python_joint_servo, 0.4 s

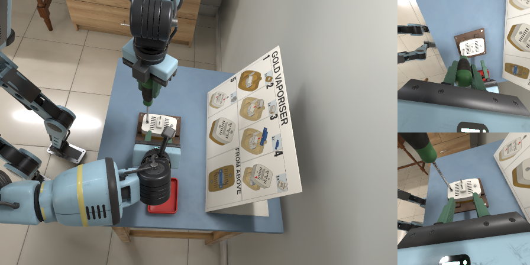R joints 93 9 -70 49 -64 75 -84, 569 47 94, -30 76 -58, 93 36 0, 42. L joints 131 26 -100 95 102 -85 -28, 511 96 218, 0 0 -100, 99 -11 0, 29. Torso joints 398. Camera 689 -266 758, -3 49 -87, 91 38 18
right.servo_j([1.622, 0.152, -1.218, 0.859, -1.118, 1.304, -1.468])
right.gripper.move(0.042)
left.servo_j([2.281, 0.448, -1.742, 1.661, 1.779, -1.484, -0.492])
left.gripper.move(0.029)
torso.move(0.398)

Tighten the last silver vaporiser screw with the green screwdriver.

right.servo_j([1.623, 0.149, -1.217, 0.850, -1.117, 1.306, -1.472])
left.servo_j([2.247, 0.451, -1.717, 1.656, 1.751, -1.492, -1.018])
left.gripper.move(0.000)
